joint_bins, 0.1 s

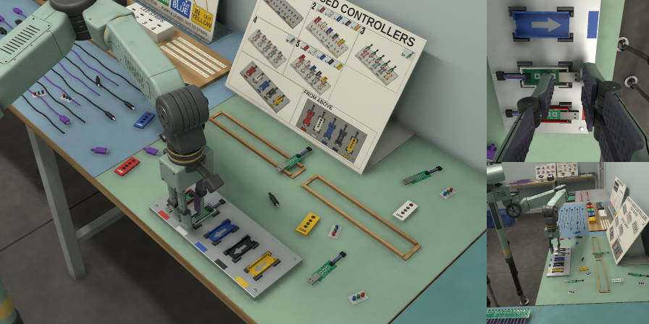R joints 5 100 87 121 80 87 -13, 392 -378 50, 0 0 -100, -92 40 0, 29. Torso joints 604. Base. Camera -364 -806 1006, 66 28 -69, 39 -92 0

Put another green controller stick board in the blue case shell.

128 128 128 119 128 130 137 70 128 128 128 128
